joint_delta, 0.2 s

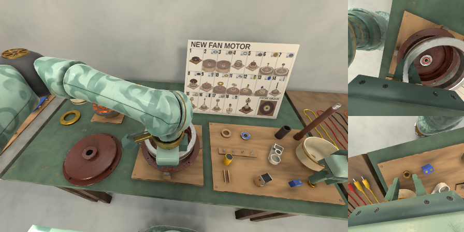R joints -11 65 16 126 -155 122 165, 333 -424 41, 1 0 -100, 1 100 0, 35. L joints 97 20 -96 126 116 -105 55, 334 38 97, 3 0 -100, 100 9 3, 13. Torso joints 288. Base. Head 6 50. Camera 164 7 494, 64 6 -77, 10 -100 0

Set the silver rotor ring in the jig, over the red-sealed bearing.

R498499501500500500500500 L466500486493451510492487 B500500500 E500500
